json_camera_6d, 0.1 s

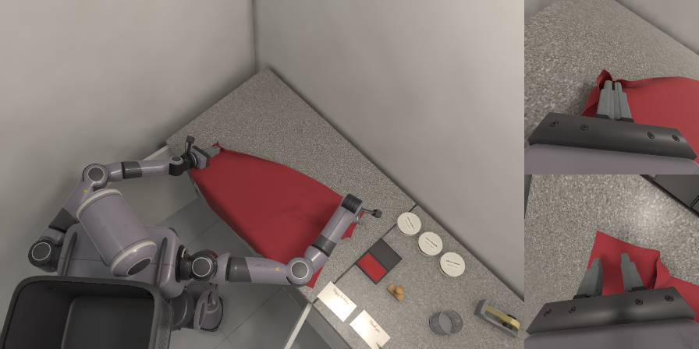R 347 146 1644, 24 21 95, -7 98 -20, 32. L -191 -101 1786, 66 -33 67, 73 49 -48, 2. Camera 2509, -1 -39 -92
{"right": {"position": [0.347, 0.146, 1.644], "rotation": [0.969, 0.023, -0.248, -0.075, 0.976, -0.202], "gripper": 0.032}, "left": {"position": [-0.191, -0.101, 1.786], "rotation": [0.172, -0.806, -0.566, 0.728, 0.491, -0.478], "gripper": 0.002}}

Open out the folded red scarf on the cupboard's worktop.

{"right": {"position": [0.355, 0.130, 1.651], "rotation": [0.932, -0.271, -0.239, 0.228, 0.954, -0.194], "gripper": 0.040}, "left": {"position": [-0.191, -0.101, 1.786], "rotation": [0.172, -0.806, -0.566, 0.728, 0.492, -0.478], "gripper": 0.003}}
